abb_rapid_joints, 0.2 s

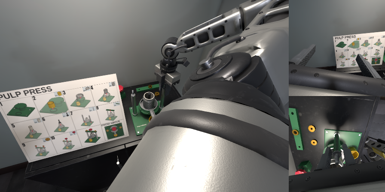R joints 43 114 -73 124 -90 58 125, 227 -465 153, 0 1 -100, -93 37 0, 30. L joints 38 53 -10 138 -110 70 0, 425 150 424, 69 -61 -39, -72 -63 -30, 110. Torso joints 482. Base. Head -57 47. Camera 83 -67 555, 37 -57 -73, -84 -54 0
T_ROB_R: MoveAbsJ [43.0,113.5,-73.1,123.7,-89.5,57.8,124.6], vmax, fine, tool0;
T_ROB_R: g_MoveTo 30.3;
T_ROB_L: MoveAbsJ [38.4,53.2,-10.0,138.2,-109.6,70.1,0.3], vmax, fine, tool0;
T_ROB_L: g_MoveTo 110.0;
Set_torso [482.4];
Set_base [0.0,0.0,0.0];
Set_head [-57.2,46.9];

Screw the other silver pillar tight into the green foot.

T_ROB_R: MoveAbsJ [42.0,113.5,-72.3,123.6,-89.4,57.9,96.2], vmax, fine, tool0;
